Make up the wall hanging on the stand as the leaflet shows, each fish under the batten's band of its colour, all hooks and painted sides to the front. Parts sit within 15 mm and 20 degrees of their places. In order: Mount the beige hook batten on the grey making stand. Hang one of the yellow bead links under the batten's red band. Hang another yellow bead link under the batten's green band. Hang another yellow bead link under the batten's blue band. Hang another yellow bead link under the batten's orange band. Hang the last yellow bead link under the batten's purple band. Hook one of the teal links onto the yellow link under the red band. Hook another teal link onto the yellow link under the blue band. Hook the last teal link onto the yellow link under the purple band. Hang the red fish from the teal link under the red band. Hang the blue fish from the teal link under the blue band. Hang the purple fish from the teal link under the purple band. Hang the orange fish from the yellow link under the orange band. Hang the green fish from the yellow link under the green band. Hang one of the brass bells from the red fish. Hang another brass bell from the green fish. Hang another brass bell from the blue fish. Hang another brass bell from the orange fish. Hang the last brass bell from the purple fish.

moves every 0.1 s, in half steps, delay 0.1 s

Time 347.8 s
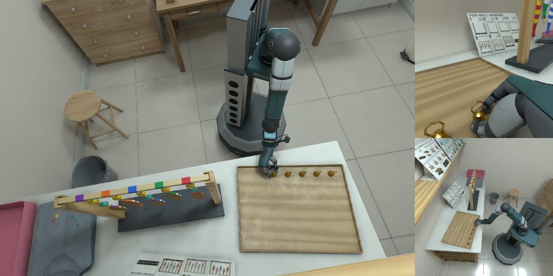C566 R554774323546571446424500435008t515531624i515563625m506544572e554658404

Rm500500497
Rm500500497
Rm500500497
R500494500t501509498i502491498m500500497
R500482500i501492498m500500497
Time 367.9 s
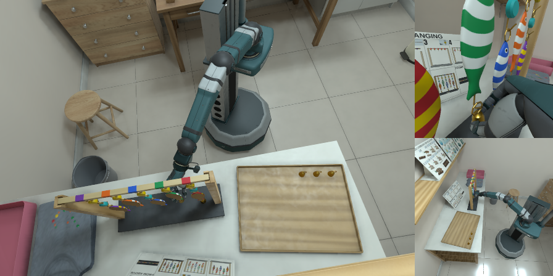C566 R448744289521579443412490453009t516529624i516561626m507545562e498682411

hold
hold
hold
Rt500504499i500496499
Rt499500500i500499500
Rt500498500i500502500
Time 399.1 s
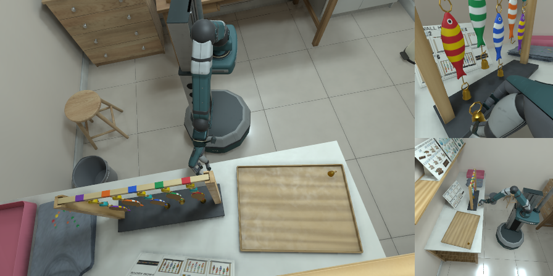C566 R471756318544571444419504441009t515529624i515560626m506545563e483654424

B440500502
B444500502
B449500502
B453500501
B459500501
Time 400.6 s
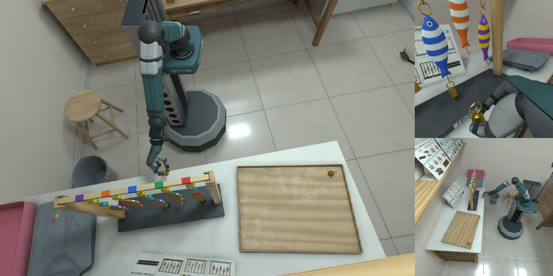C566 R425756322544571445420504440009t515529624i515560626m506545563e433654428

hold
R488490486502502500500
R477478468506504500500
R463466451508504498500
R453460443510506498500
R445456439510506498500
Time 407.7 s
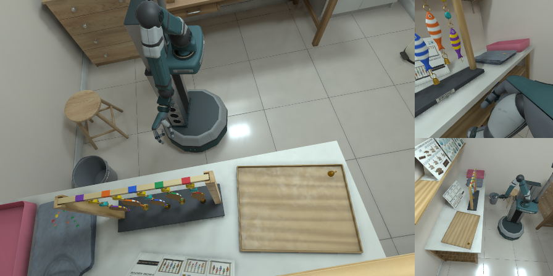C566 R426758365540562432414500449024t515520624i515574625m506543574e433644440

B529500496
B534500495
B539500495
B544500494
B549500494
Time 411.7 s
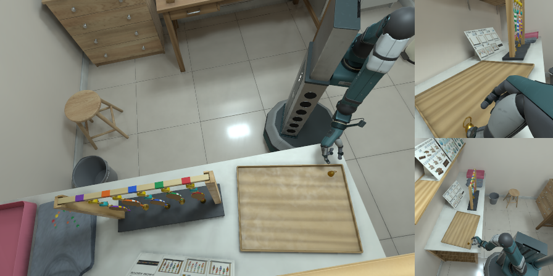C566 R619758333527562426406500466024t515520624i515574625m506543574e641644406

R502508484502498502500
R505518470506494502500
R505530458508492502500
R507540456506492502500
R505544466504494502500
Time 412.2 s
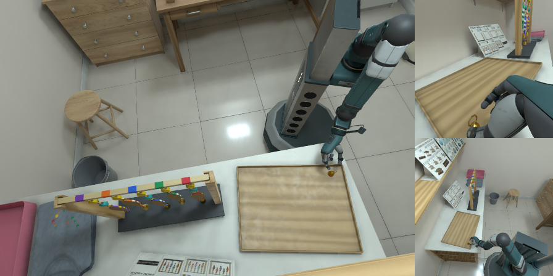C566 R619762328529565430407500462024t515520624i515574625m506543574e640647402

R502542480504496502500
R502534492
R500524498
R500518500
R500516500
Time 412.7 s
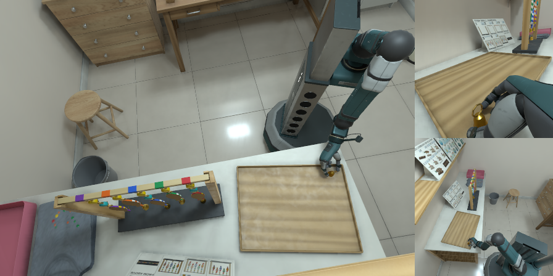C566 R620772323530567432409500459024t515520624i515574625m506543574e638654394

hold
hold
hold
Rt500505500i500496500
hold
Rt500505500i500496500
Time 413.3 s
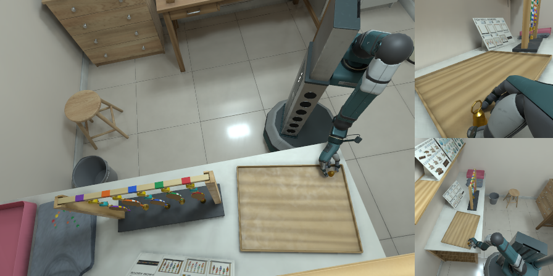C566 R620774323530567432409500459023t515521624i515574625m506543574e638656393

Rt500504500i500496500
Rt500504500i500496500
Rt500504500i500495500
Rt500504500i500495500
Rt500504500i500495500
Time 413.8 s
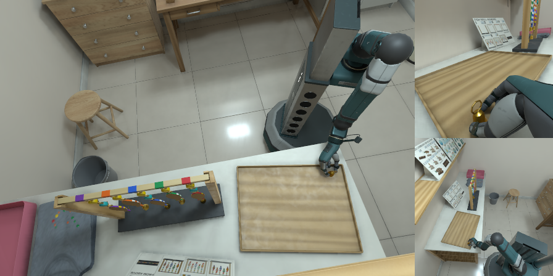C566 R620774323530567432409500459012t516528624i515566625m506543574e638656393

Rt499504500i500495500
Rt499500500i500499500
Rt500503499i501496499m500500499
Rt501508498i501492498m500500497
Rt501510497i501490497
Rt501510497m500500497
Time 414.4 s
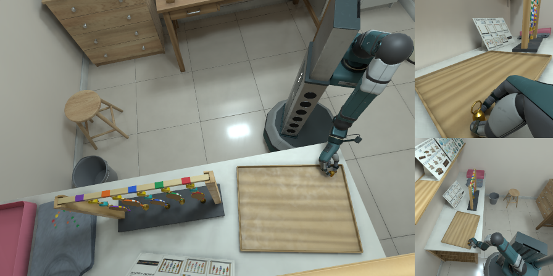C566 R620774323530567432409500459007t515531624i515563625m507543572e638656393

Rt501511497i502490497m500500497
Rm500500497
Rm500500497
Rt501510497i501490497m500500497
R500492500
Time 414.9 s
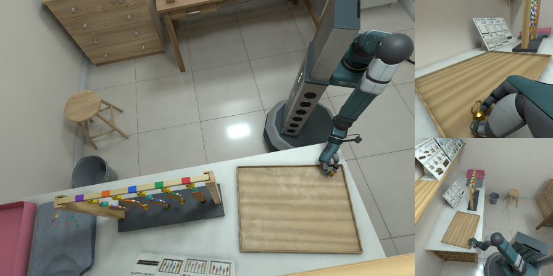C566 R620774323530567432409500459007t515531624i516562625m507543568e638656393

R500480500t501509498i501491498m500500497
R500466500m500500497
R496454498500502498500t501508498i501492498
R482452480504506492500m500501498
R467458461508510486500
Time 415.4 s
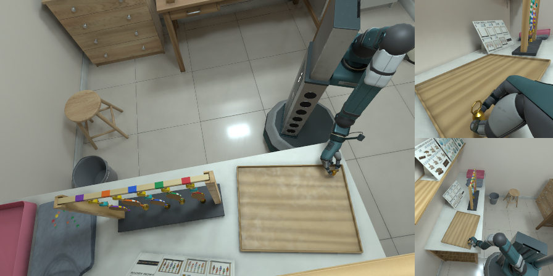C566 R619766322530567432408502460007t516531624i515562626m507544564e639651397

R455470449512514480500m500501499
R449482447512518478500
R449488453510516480500
R457492461510514484500
R464494471508510488500
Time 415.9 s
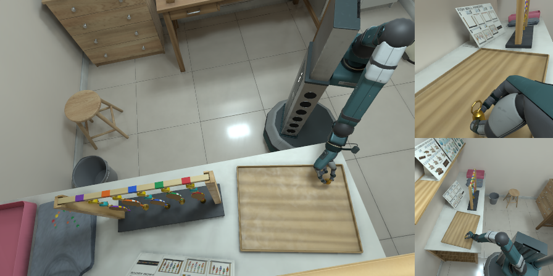C566 R607760310533568434406521474007t516531624i515562626m507545563e638649400

R472496480504508492500
R484496490
R494498498
R498500502500500500500
hold
hold
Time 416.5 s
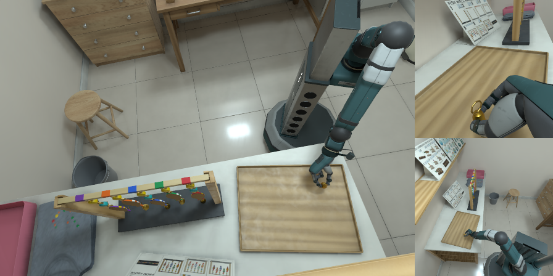C566 R603760306533568434406526479007t516531624i515562626m507545563e636650399

R500500500 B498500500
B494500501
B488500502
B482500503
B477500503
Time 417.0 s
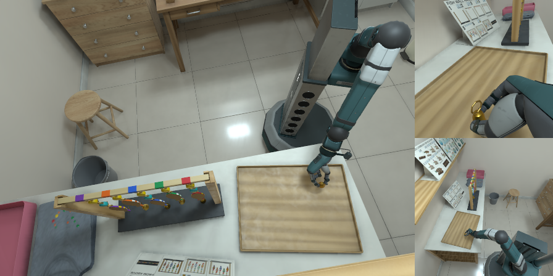C566 R601760307533568435406526479007t516531624i515562626m507545563e634650400

B472500504
B468500505
B463500506
B458500506
B454500507
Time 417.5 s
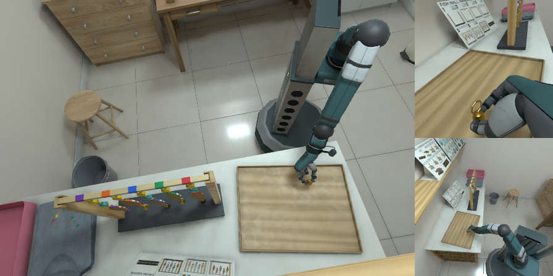C566 R588760310534568435406526478007t516531624i515562626m507545563e620650403

B450500507
B446500508
B442499509
B439499510
B436499508
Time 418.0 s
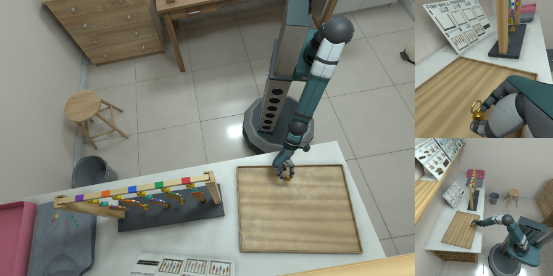C566 R563760315536568436407526475007t516531624i515562626m507545563e595650409

B434500507
B431499509
B429499511
B427499510
B426500509
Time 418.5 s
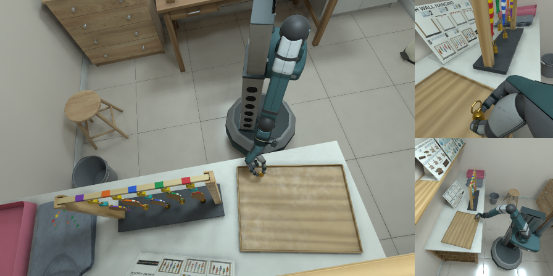C566 R532760321539568438408526472007t516531624i515562626m507545563e562650415

B425499510
B424499511
B424499510
B423499510
B424499511
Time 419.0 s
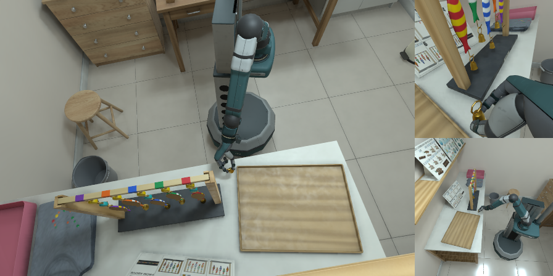C566 R498760325541568439409526468007t516531624i515562626m507545563e524650421

B424499510
B426499509
B427499510
B429499509
B431500509
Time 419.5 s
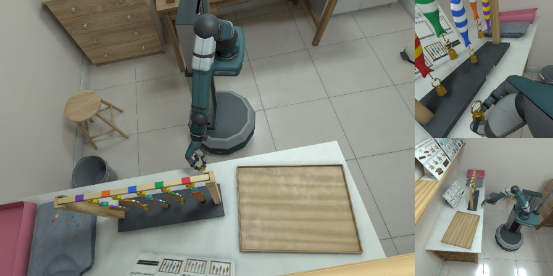C566 R465760329543568441410526465007t516531624i515562626m507545563e487650426

B433500508
B436499510
B439499510
B443500507
B446500506
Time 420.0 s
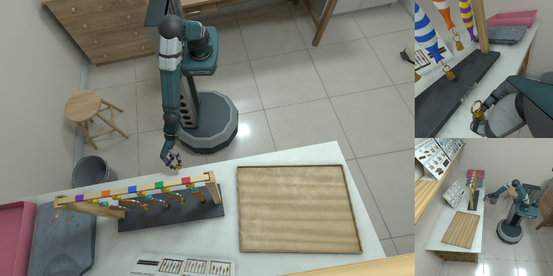C566 R439760330545568442411526462007t516531624i515562626m507545563e454650428

B450500508
B454500508
B458500506
B462500506
B467500505
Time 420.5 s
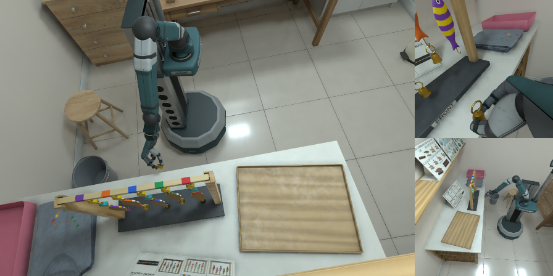C566 R416760331547568443412526460007t516531624i515562626m507545563e429650429

B472500504
B478500503
B483500503
B487500502
B492500501
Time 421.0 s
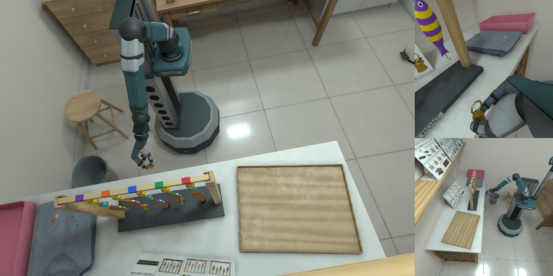C566 R404760332547568444413526459007t516531624i515562626m507545563e416650430

hold
hold
R494498478500502498500
R483498452502504496500
R473498426504506494500
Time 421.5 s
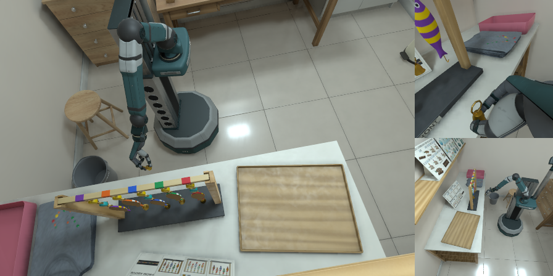C566 R402760328547568444413527459007t516531624i515562626m507545563e414651429

R466496409504508494500
R462494403504510494500
R460494401502510492500
R468494407502508494500
R475496420502506496500
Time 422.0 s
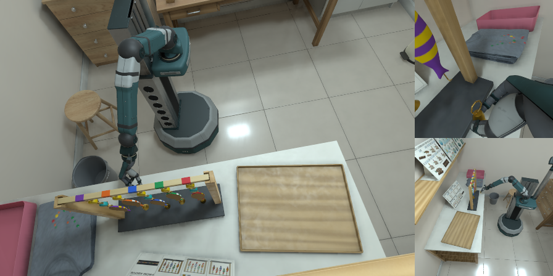C566 R393759304547567443412534467007t516531624i515562626m507545563e410664419

R487498438500502498500
R495498456
R498498476
hold
hold
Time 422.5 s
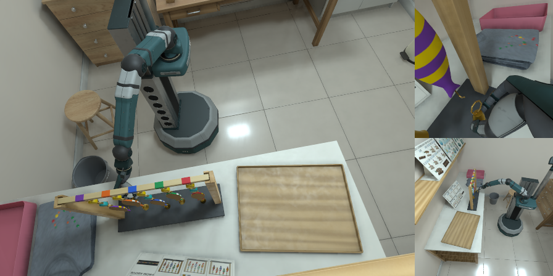C566 R390758292548567443412536468007t516531624i515562626m507545563e409677411

hold
hold
R498500480
R497502462500502498500
R499504460
R501502470500500500500
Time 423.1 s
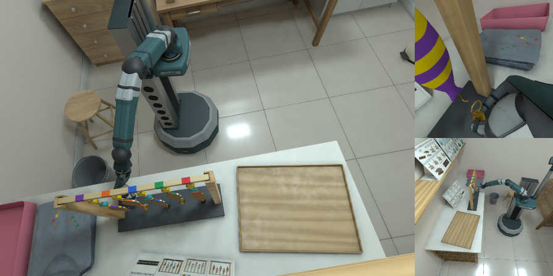C566 R390758289548566442412536468007t516531624i515562626m507545563e408682409

R502502480
R504508484
R504512488500500500500
R504514490
R504514492
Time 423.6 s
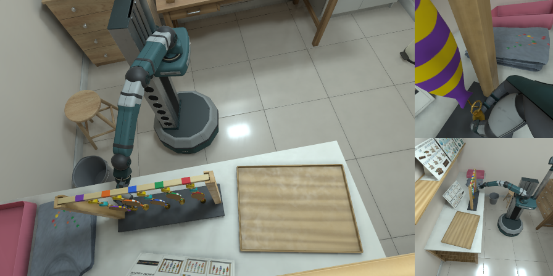C566 R390760282548566443412537469007t516531624i515562626m507545563e408690406

R506516494
hold
R502504500500500500500
hold
R500502500
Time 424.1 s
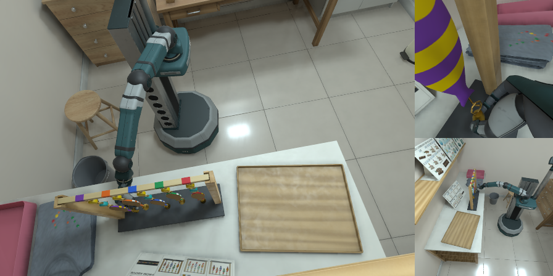C566 R391763281549566443413537468008t516531624i515562626m507545563e409694405

Rt501506498i501494498
Rt500502500i500498500
Rt500499500i500501500
Rt500497500i500504500
Rt500496500i500506500
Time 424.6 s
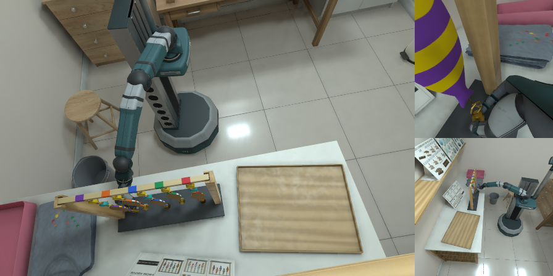C566 R391763281549566443413537468010t516529625i516562626m507545563e409694405

Rt500484499i500518499m500499505
Rt500482500i500519500m500499506
Rm499500507
Rm499500506
Rm500500505
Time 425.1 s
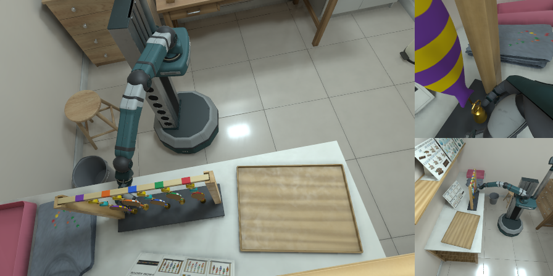C566 R391763281549566443413537468034t516513625i515581625m507544568e409694405

hold
Rm500500502
Ri499501500
R496494506i499502500
R490486512
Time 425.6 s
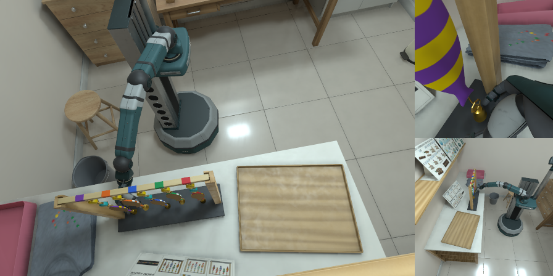C566 R391763281549566443413537468040t516509625i515584626m506544574e409694405

R484476520500502500500t499500500
R478466528500504500500i500499500
R469454541500506500500
R467446555500506500500
R473444570500506500500
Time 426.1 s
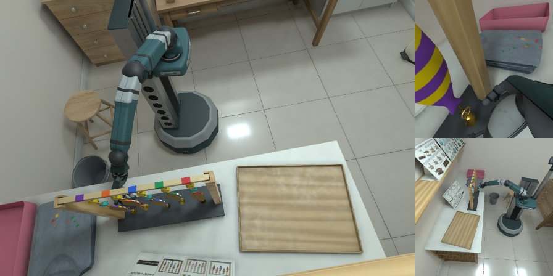C566 R386756287547566441412537471040t515509625i515585626m506544574e407682410

R481444578502504500500
R487446580502504500500
R491450576502504500500
R493456568502504500500
R495464558
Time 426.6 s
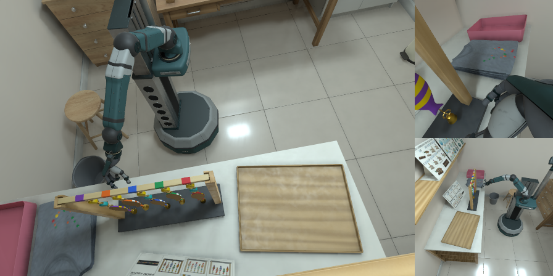C566 R382742307544566439410537475040t515509625i515584626m506544574e407658424

R497472544502502500500
R497478532
R500488516
hold
hold
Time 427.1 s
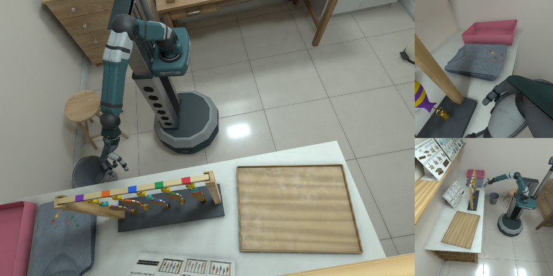C566 R381735318543566438410537477040t515509625i515584626m506544574e408649433

R500500500500500500500
hold
hold
hold
hold
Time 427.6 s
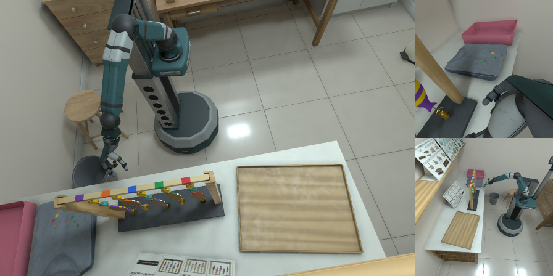C566 R381735318543566438410537477040t515509625i515584626m506544574e409649433

hold
hold
hold
hold
hold
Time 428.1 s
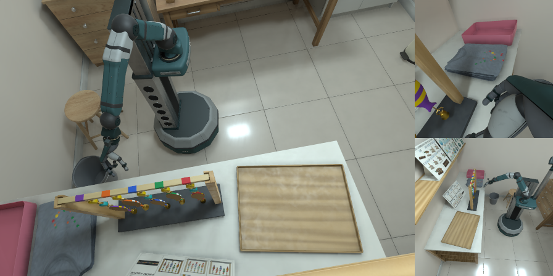C566 R381735318543566439410537477040t515509625i515584626m506544574e409649433

done
